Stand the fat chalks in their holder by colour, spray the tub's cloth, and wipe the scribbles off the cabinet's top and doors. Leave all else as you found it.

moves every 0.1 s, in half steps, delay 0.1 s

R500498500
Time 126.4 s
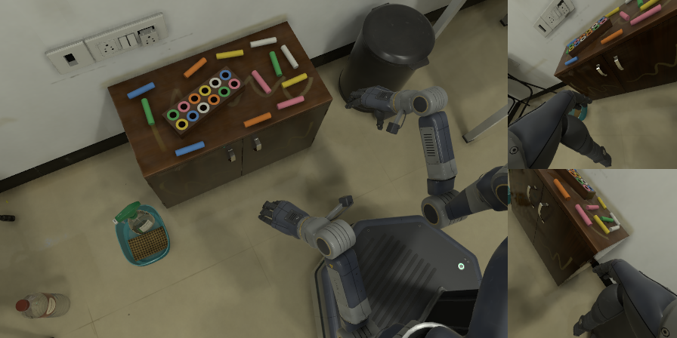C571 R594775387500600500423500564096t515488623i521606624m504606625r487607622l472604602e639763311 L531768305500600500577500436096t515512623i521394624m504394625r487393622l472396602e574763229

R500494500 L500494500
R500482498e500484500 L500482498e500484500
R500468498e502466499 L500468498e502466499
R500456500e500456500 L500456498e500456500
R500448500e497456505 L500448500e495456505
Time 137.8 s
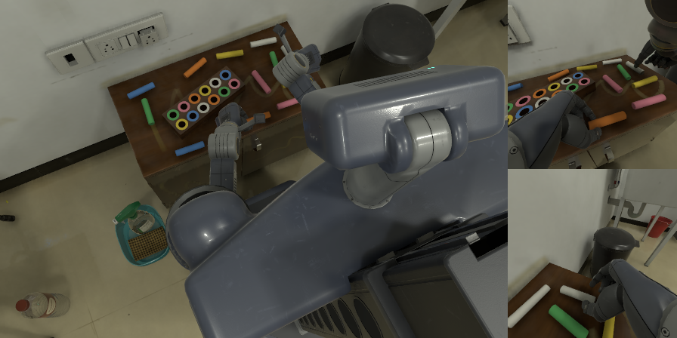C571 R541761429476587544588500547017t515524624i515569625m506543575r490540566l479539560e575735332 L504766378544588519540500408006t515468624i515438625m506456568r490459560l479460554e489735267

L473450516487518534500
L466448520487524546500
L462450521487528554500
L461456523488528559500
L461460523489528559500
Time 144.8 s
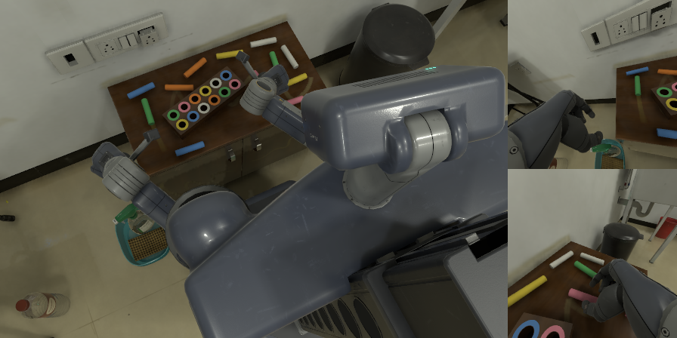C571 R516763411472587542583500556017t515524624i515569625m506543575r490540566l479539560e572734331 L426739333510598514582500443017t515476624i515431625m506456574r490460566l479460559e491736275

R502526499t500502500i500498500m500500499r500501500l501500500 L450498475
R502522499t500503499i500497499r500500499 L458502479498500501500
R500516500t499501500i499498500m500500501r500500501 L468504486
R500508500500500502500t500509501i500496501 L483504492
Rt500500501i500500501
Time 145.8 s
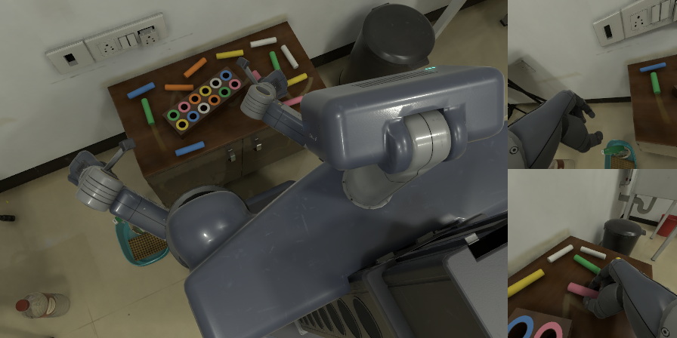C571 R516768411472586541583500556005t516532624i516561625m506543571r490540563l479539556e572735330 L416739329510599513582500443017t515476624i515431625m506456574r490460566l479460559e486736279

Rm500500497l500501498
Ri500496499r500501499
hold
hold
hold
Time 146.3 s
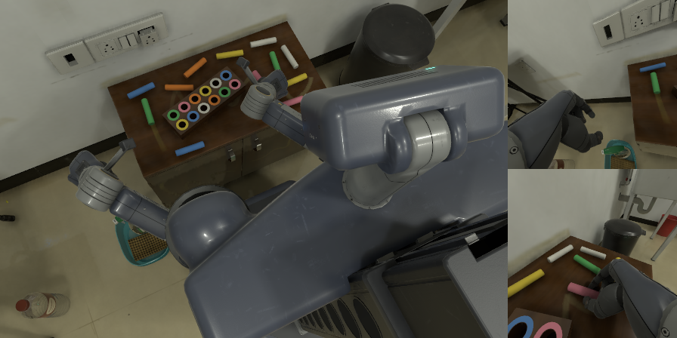C571 R516768411472586541583500556005t516532624i515561625m507543568r490541561l479540555e572735330 L416739329510599513582500443017t515476624i515431625m506456574r490460566l479460559e486736279

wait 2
R500490500498498500500
R496478499497494497500
R488466497493488494500
R477458492488478489500
R466454489482466481500
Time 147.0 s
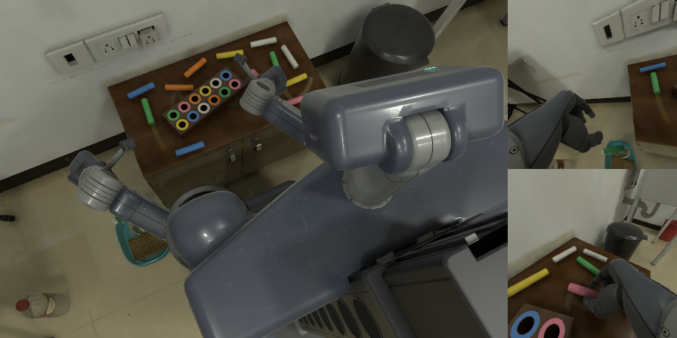C571 R514762410472590534577499564005t515532624i515561625m507543568r490541561l479540555e570734332 L416739329510599513582500443017t515476624i515431625m506456574r490460566l479460559e486736279

R456454485477456476500
R449458483476450471500
R443462482478446466500
R441466481481444462500
R441470479482444463500
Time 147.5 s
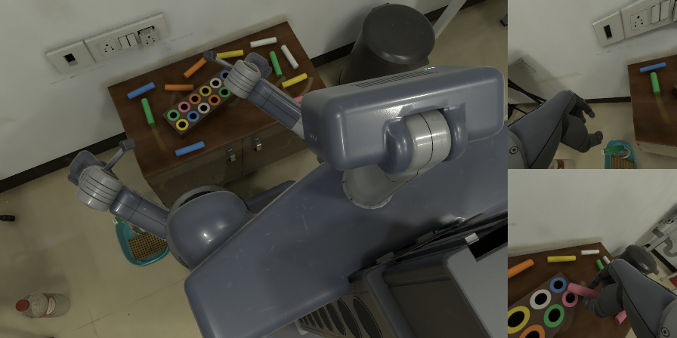C571 R500752404492600505539498592005t515532624i515561625m507543568r490541561l479540555e558729341 L416739329510599513582500443017t515476624i515431625m506456574r490460566l479460559e486736279

R440474477487444462500
R440476477492446459500
R440480475498446458500
R441482473502444459500
R443486473506444460500
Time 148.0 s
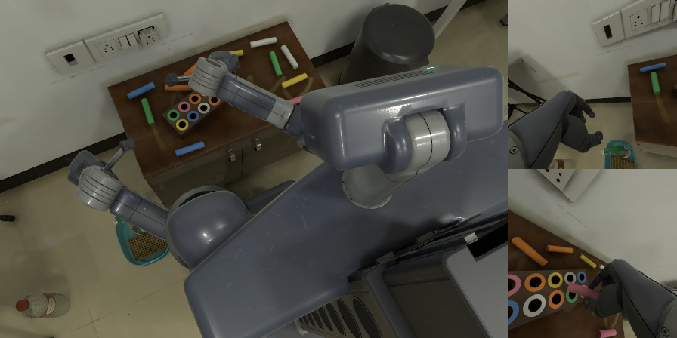C571 R485746398530595505488499599005t515532624i515561625m507543568r490541561l479540555e545720348 L416739329510599513582500443017t515476624i515431625m506456574r490460566l479460559e486736279

R443488473510446461500
R443492472513446462500
R444494470517446463500
R446498468523444466500
R448500469526444469500t500505499i501494498m500501499r499501499
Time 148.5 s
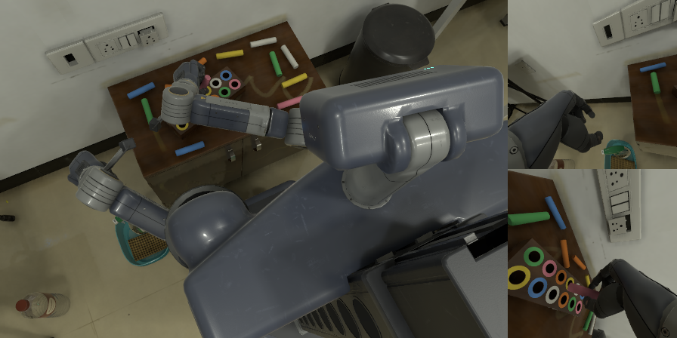C571 R470743391551576540440499580005t515532624i515561625m507543568r490541561l479540555e537714347 L416740329510599513582500443017t515476624i515431625m506456574r490460566l479460559e486736279

R451506471527448474500t500506499i501493498l500500499
R455512472526452478500t500507499i501493498m500501498r500501498
R465518477523460483500t500508498i501492498m500500497r500501498l500501498
R475520484517470488500t500507498i501493498r500501498
R486518490510482492500t500504499i501496499m500500499r500500499
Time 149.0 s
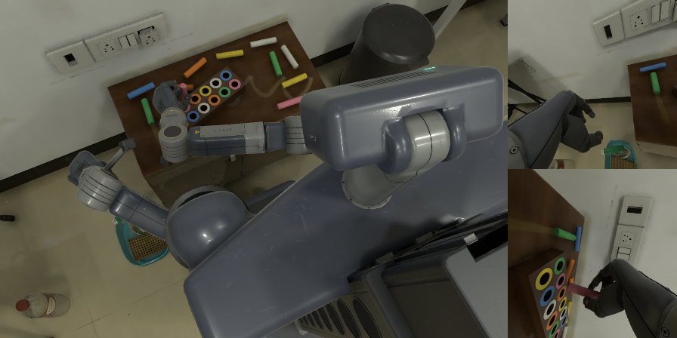C571 R458746386541553574413500549005t515532624i516560625m507544565r490542558l478541553e538716344 L416739329510599513582500443017t515476624i515431625m506456574r490460566l479460559e486736279

R495514495505492497500m500500501r500499501l501500501
R499506498m500500502l501499502
Rm500500502r500500502
Rm500500502r500500501
hold
hold
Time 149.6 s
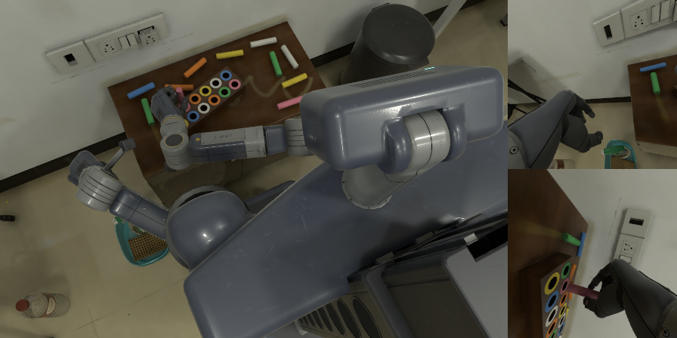C571 R457748385539551576411500546006t515532624i516561625m507544568r490541560l479540554e538716344 L416739329510599513582500443017t515476624i515431625m506456574r490460566l479460559e486736279

hold
hold
R504498501
hold
R502498499
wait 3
R502504499501500502500
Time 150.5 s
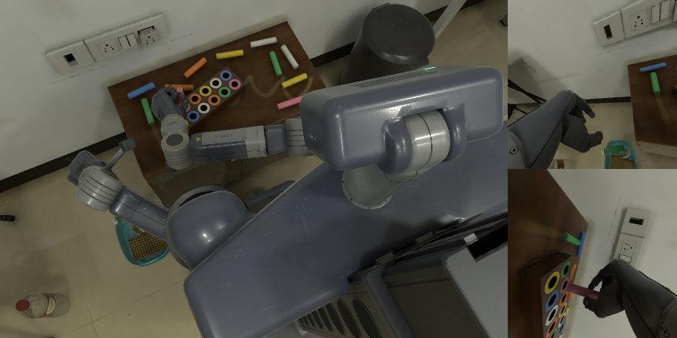C571 R457748385539551576411500546006t515532624i516561625m507544568r490541560l479540554e538716344 L416739329510599513582500443017t515476624i515431625m506456574r490460566l479460559e486736279

R502508499503500505500
R502510499t501504499i500496499
R502508500501498502500
R500510500
R500508500
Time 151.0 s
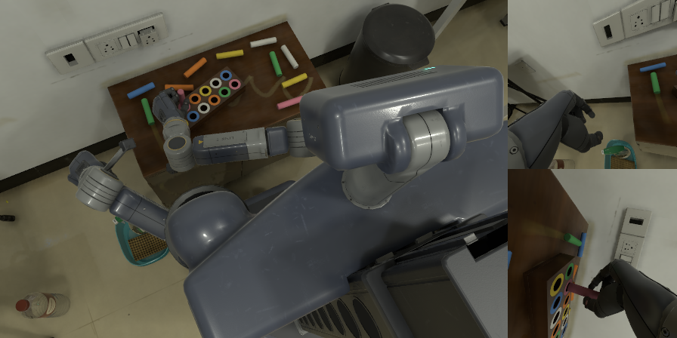C571 R457751386538551577411497545006t515532624i515561625m507544568r490541560l479540554e539717344 L416739329510599513582500443017t515476624i515431625m506456574r490460566l479460559e486736279

R500508498
R502498500t503505499
hold
Rt502505499
Rt500505499i501495499
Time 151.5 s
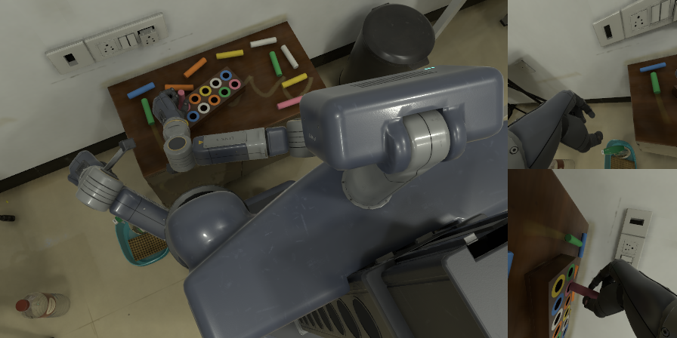C571 R457751386538551577411497545006t517532624i515561625m507544568r490541560l479540554e539717344 L416740329510599513582500443017t515476624i515431625m506456574r490460566l479460559e486736279

hold
hold
R502494499t499504499
R502490499
R502488499
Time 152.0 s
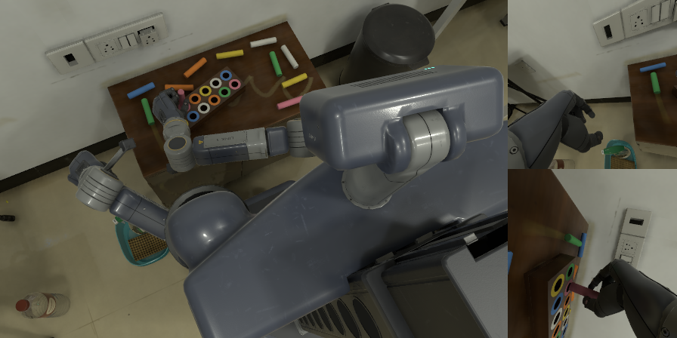C571 R457750385538551577411497545006t516532624i516561626m507544568r490541560l479540554e539717344 L416739329510599513582500443017t515476624i515431625m506456574r490460566l479460559e486736279

R500486500
R500486500
R502490500
R502494499
hold
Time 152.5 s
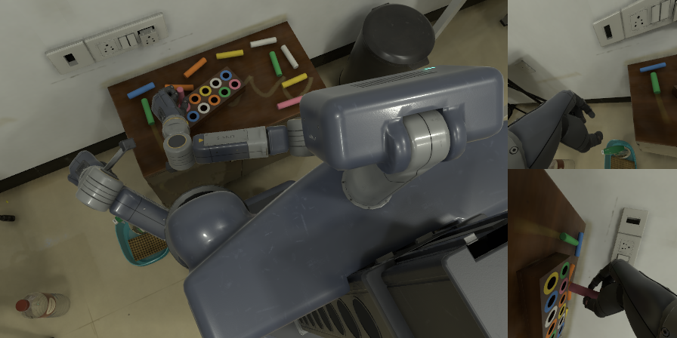C571 R457747385538551577411497545006t516532624i516561626m507544568r490541560l479540554e539717344 L416739329510599513582500443017t515476624i515431625m506456574r490460566l479460559e486736279

hold
hold
L497508495505508495500
L494520492509516488500
L489532487515524481500
L485542484521532474500
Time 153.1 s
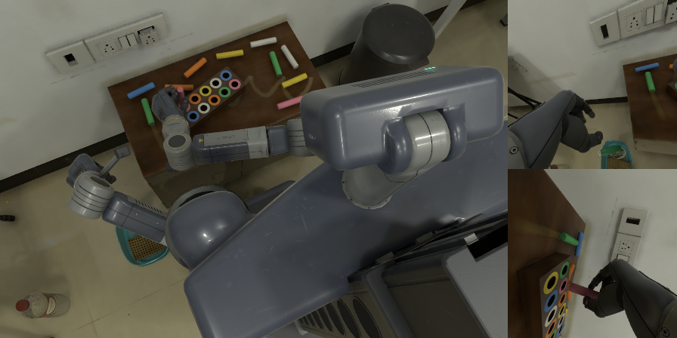C571 R457747385538551577411497545006t516532624i516561626m507544568r490541560l479540554e539717344 L415744328520596518575497434017t515476624i515431625m506456574r490460566l479460559e484736280

L482548481526538471500
L482552481528540470500
L483550484525536473500
L487546486520530478500
L492536490512522486500
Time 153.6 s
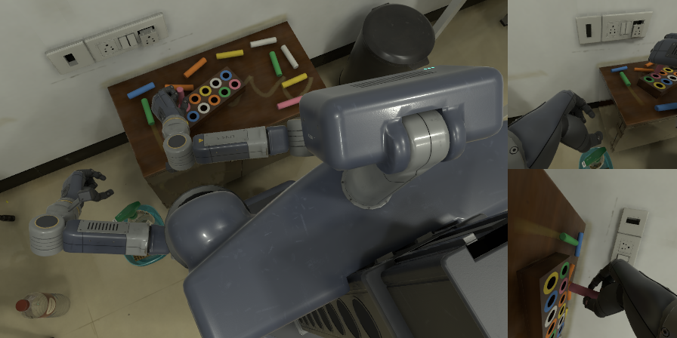C571 R457747385537551577411497545006t516532624i516561626m507544568r490541560l479540554e539717344 L411757324551582527548499412017t515476624i515431625m506456574r490460566l479460559e469733285

L495526495506512491500
L499512498503506497500
hold
hold
hold
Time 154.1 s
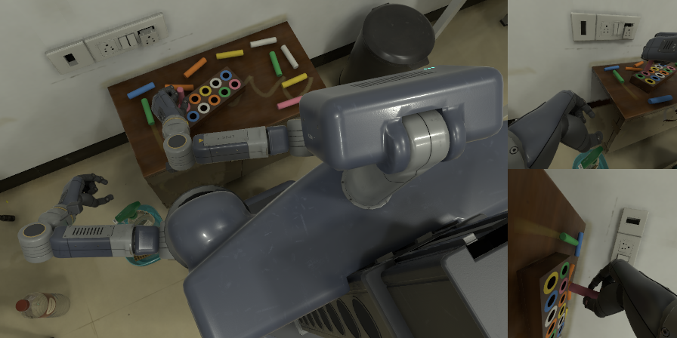C571 R457747385538551577411497545006t516532624i516561626m507544568r490541560l479540554e539717344 L410760323556579526542500409017t515476624i515431625m506456574r490460566l479460559e466732285

R502498500498500500500
R502498500494500499500
R500498500493502496500
R500498500491500496500
R502500500492500498500
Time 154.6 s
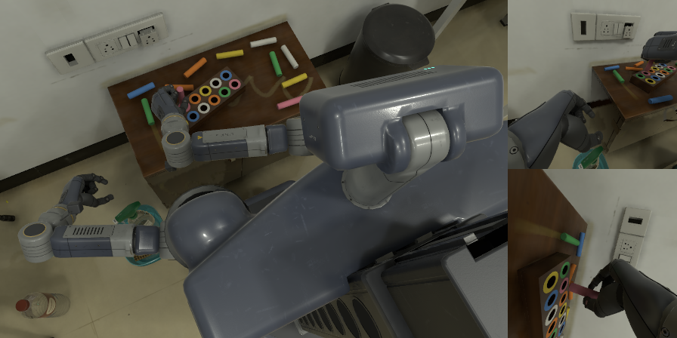C571 R457748385539554574411502545006t516532624i516561626m507544568r490541560l479540554e538716344 L410760323556579526542500409017t515476624i515431625m506456574r490460566l479460559e466732285

R504502501494500499500
R502506500
R500508500
R500508500
R502508500
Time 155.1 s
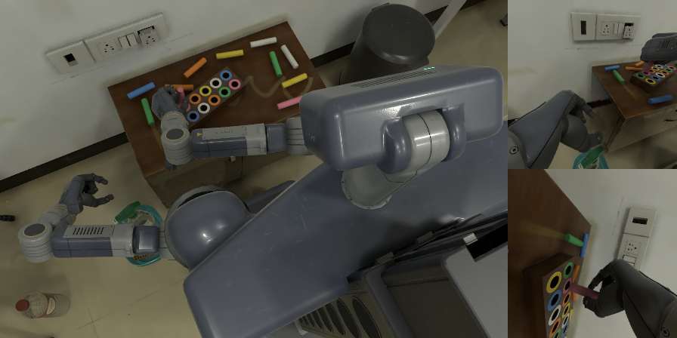C571 R457750386540556573411504545006t516532624i516561626m507544568r490541560l479540554e538716344 L410760323556579526542500409017t515476624i515431625m506456574r490460566l479460559e466732285

hold
hold
hold
R500500498
R501502496
R503504497
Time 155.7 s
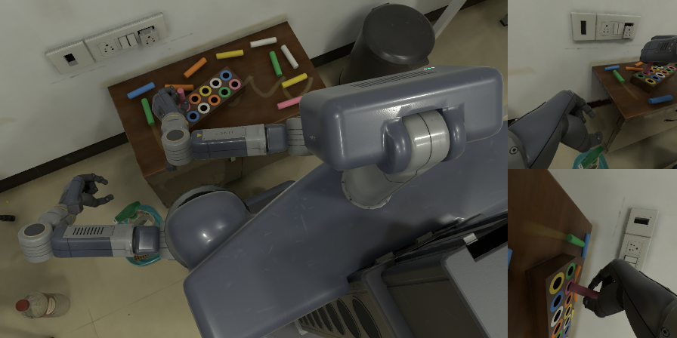C571 R457751385540556573411504545006t516532624i516561626m507544568r490541560l479540554e538716344 L410760323556579526542500409017t515476624i515431625m506456574r490460566l479460559e466732285

R502506499
R502508500
R500510498
R500508498
R502504500
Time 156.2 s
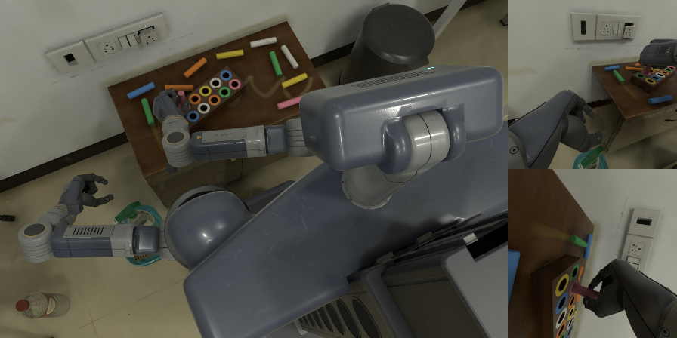C571 R458753385540556573411504545006t516532624i516561626m507544568r490541560l479540554e538717344 L410760323556579526542500409017t515476624i515431625m506456574r490460566l479460559e466732285

R502500500
hold
hold
R500502498
R502508499
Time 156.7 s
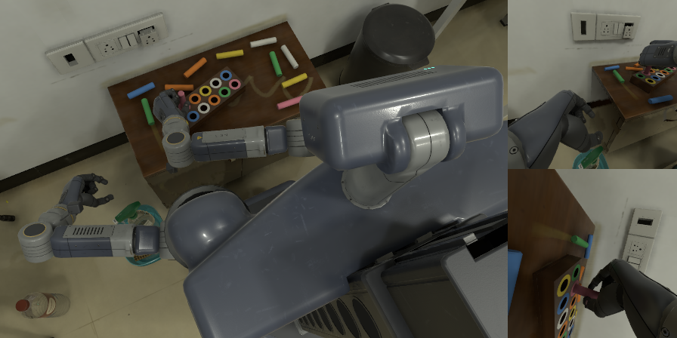C571 R458754385540556573411504545006t516532624i516561626m507544568r490541560l479540554e538717344 L410760323556579526542500409017t515476624i515431625m506456574r490460566l479460559e466732285

R502510500
R502510500t500503499i500496499
R500506500t500501500i500499500
R502504499t500499500i500501500 L503498503
R502502499t500498500i500502500 L511494515500498500500
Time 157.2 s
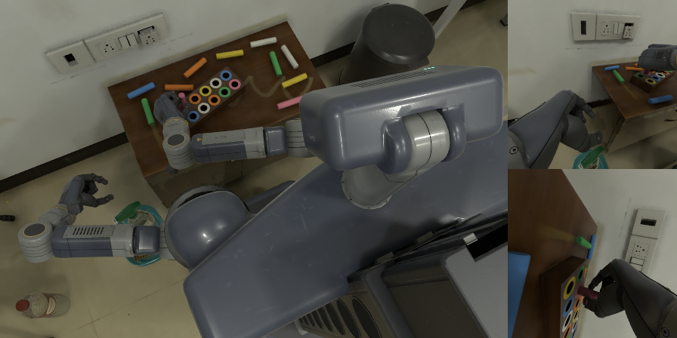C571 R458756385540556573411504545007t516531625i516562626m507544568r490541560l479540554e538717343 L411760323556579526542500409017t515476624i515431625m506456574r490460566l479460559e466732285

R502502500t500497500i500503500 L519488531500496502500
Rt500496500i500504500 L529482550500494502500
Rt500496500i500505500m500500502r500500502l500500502 L537480567500492502500
R501490496m500499504r500500503l500500503 L544480579497492503500
R499478494r500500503 L547478586497490503500
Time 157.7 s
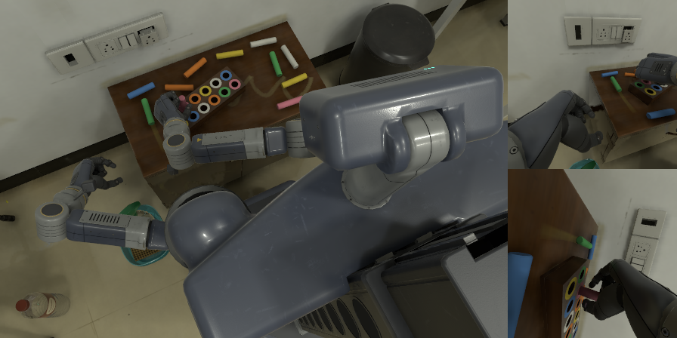C571 R458756385539556573411504545015t515526625i516568626m507544570r490541562l479540556e538717343 L418756338553580528547499412017t515476624i515431625m506456574r490460566l479460559e474734286

R501466494500502502500m499499503l500500502 L548480588500490502500
R505458495496502507500m499500502r500500502 L550484589500490502500
R520456503490504516500m500500502l500500501 L550488589499490504500
R540458514483508527500 L550490589499490504500
R561466528476512539500r500499501l500499501 L550492589499490504500
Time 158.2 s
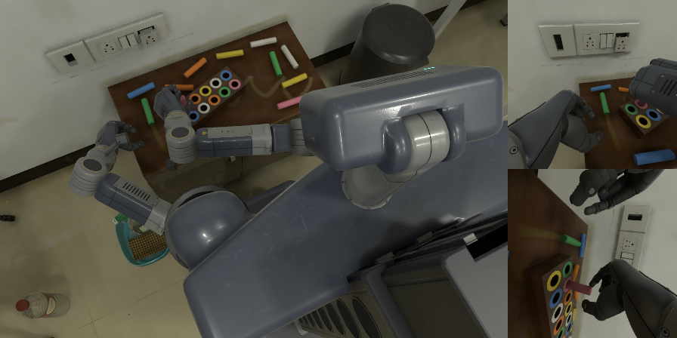C571 R461746385535566567412497548015t515526625i516568626m506543574r490541565l478540558e544720345 L431753363548582531555499417017t515476624i515431625m506456574r490460566l479460559e481735284

R577476538470516548500t499499500i499501500 L548494590499490504500
R586488544466518553500r500499501 L548496590499490504500
R590494545466518555500t500499500l501500501 L550498589499490504500
R592502545466518555500 L550502589499490504500
R592508545465518557500 L548504588499490504500
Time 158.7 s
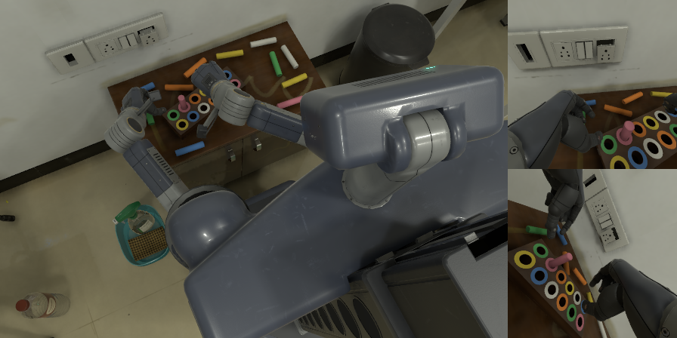C571 R483745396503592538429475566016t515525625i515569626m507543574r490540566l479539560e570733339 L444753388542584533563500422017t515476624i515431625m506456574r490460566l479460559e480734289

R592516545465518557500 L548506588497488503500
R592524545466516555500 L548508588498488501500
R592532545466516555500 L548512588500490502500
R590538543466518555500 L547518586499490504500
R580544536469516550500 L541520574499492504500
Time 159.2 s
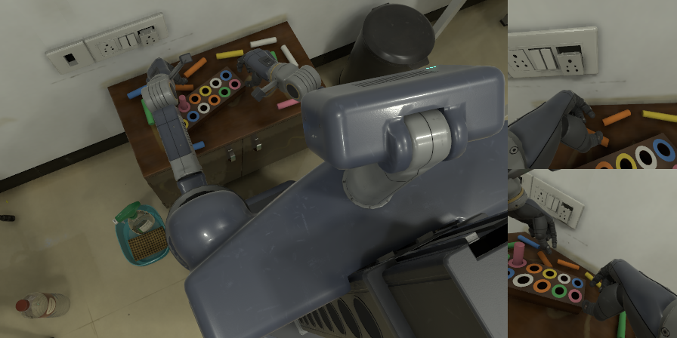C571 R508753408453588508460470587017t515525625i515569626m507543574r490540566l479539560e585736320 L458757414536586535570500429017t515476624i515431625m506456574r490460566l479460559e479731302

R565544528475512541500 L533522560500492502500
R545536519483508529500 L523520541500494502500
R526526513489506518500 L515516524
R511514505 L506508510
L501502502
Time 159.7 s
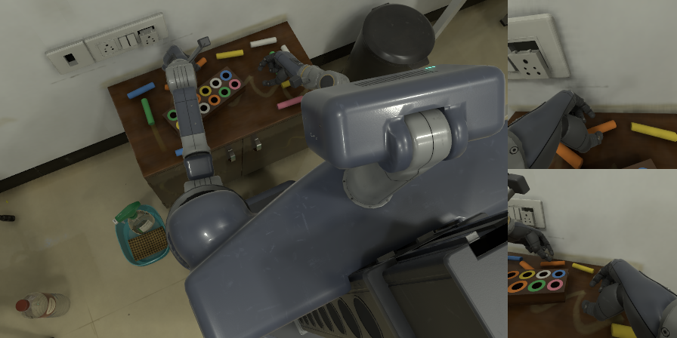C571 R517760412437577502471474592017t515525625i515569626m507543574r490540566l479539560e585736316 L463761423535587536572500431017t515476624i515431625m506456574r490460566l479460559e479728309

R499498498500500500500
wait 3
R499500498 L499500498
R497500497
hold
hold
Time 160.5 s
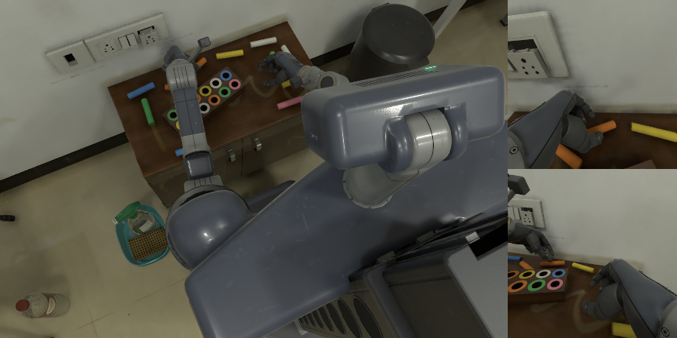C571 R516760412437578502471474592017t515525625i515569626m507543574r490540566l479539560e585736315 L462761423534587536572500431017t515476624i515431625m506456574r490460566l479460559e479728309

hold
L500506498
L500516498500498500500t500498500i500502500
L500524498t500499500i500501500
L500526498t500499500i500501500
L499522498t500499500i500501500
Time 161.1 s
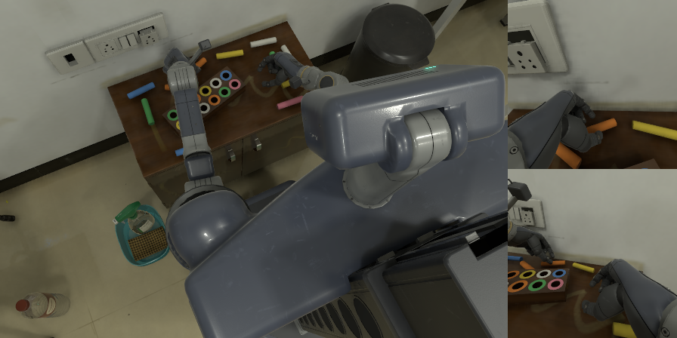C571 R516760412437578502471474592017t515525625i515569626m507543574r490540566l479539560e585736315 L462765423534587536573500432015t515475624i515432626m507456574r490460566l479460559e480728309

L499516498t500496500i500505500
Lt500492500i501509500
Lt500495499i501505499m500500499r500500499
Lt500491498i501508498m500500497r500500497l500500497
Lt501492498i501508498l501500497
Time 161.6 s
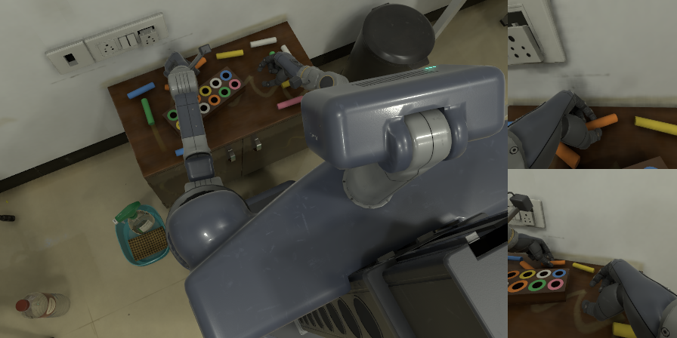C571 R516760412437578502471474592017t515525625i515569626m507543574r490540566l479539560e585736315 L462768422534587536573500432007t515469624i516438625m507456574r490460566l479460559e480728308

Lm500500497r500500497
Li501507498m500500497r500500497l501499498
Lm500500497r500500497l500500498
Lm500500497r500500497l500500498
Lm500500497r500500497l500500498
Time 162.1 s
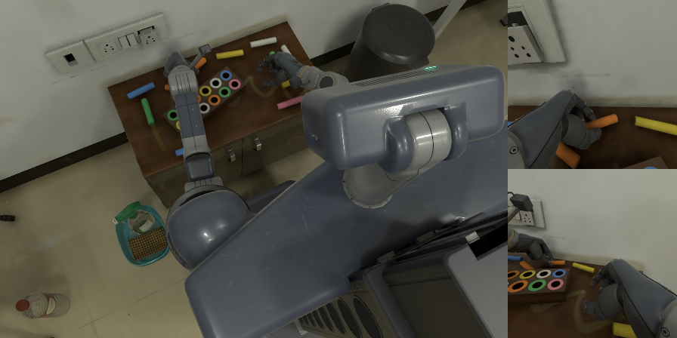C571 R516760412437578502471474592017t515525625i515569626m507543574r490540566l479539560e585736315 L462768422534587536573500432005t515468624i516440625m507456568r490460560l479460554e480728308

L500500500
Lt501492498m500500497r500499498l500499498
hold
hold
Lm500499498r499499499l500499499
hold
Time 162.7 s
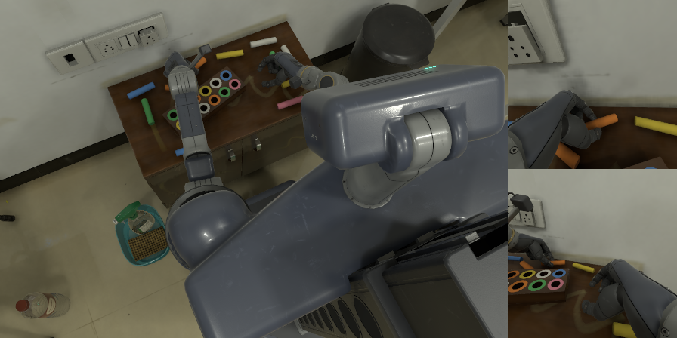C571 R516760412437578502471474592017t515525625i515569626m507543574r490540566l479539560e585736315 L462768422534587536573500432006t515468624i516439625m507455563r490459557l478458551e480728308

L500498498
L500490498r500498499
L503478497499502504500
L504468493497506512500
L505462487497512522500
L507458481494518533500
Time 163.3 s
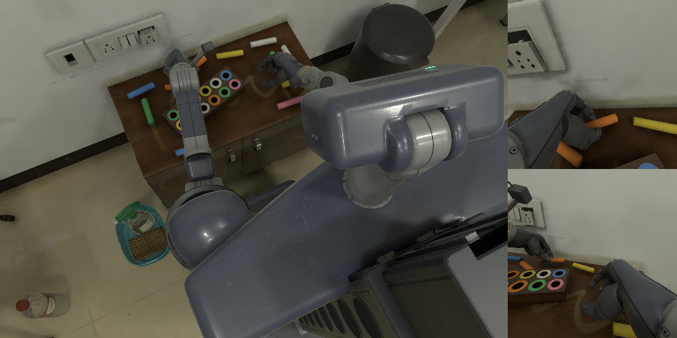C571 R516760412437577502471474592017t515525625i515569626m507543574r490540566l479539560e585736315 L463763421528590533569505428006t515468624i516439625m507455563r490457556l478458551e480729307

L508458475490524541500
L512462470488528549500
L513466466487530552500
L514470466487532554500
L513474466487532554500
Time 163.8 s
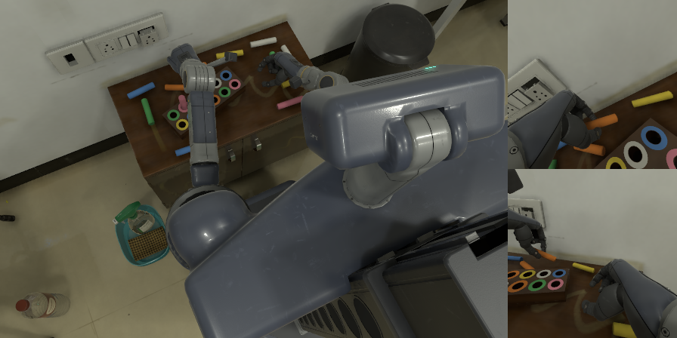C571 R516760412437577502471474592017t515525625i515569626m507543574r490540566l479539560e585736315 L464753412491598520542522412006t515468624i516439625m507455563r490457556l478458551e480731303

L513476466487532552500
L513478466487530552500
L513482464487530554500
L513484464488532555500
L511488464487532554500
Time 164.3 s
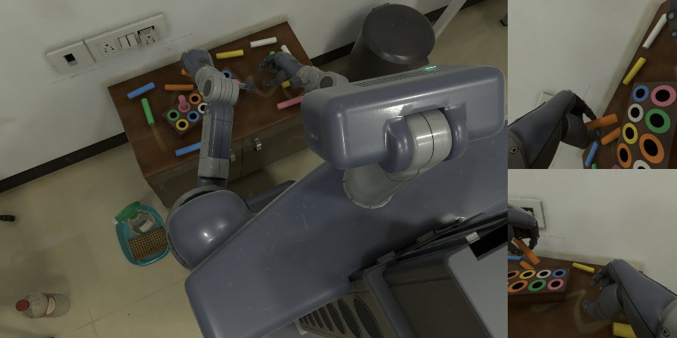C571 R516760412437577502471474592017t515525625i515569626m507543574r490540566l479539560e585736315 L466747402445581519497521402006t515468624i516439625m507455563r490457556l478458551e481733295

L509490463487530552500
L509494465488528550500
L508500467488526547500
L507506473492522539500
L505512481495516528500
